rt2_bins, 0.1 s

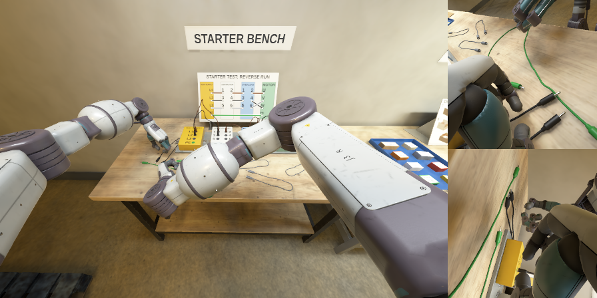R 637 190 87, 78 -45 -43, 52 85 5, 11, tips 24 36 133, 26 81 136, 8 54 93. L 787 345 43, -6 3 -100, 42 91 1, 11, tips 24 -36 134, 26 -80 136, 9 -55 93. Base. Head 0 43. Camera 181 -1 623, 73 0 -68, 0 -100 0

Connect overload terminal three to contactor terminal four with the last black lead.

0 128 128 128 128 128 128 231 128 128 128 128 128 128 128 128 128 125 132 127 128 128 142 232 128 128 128 128 128 128 128 128 128 128 128 128 128 128
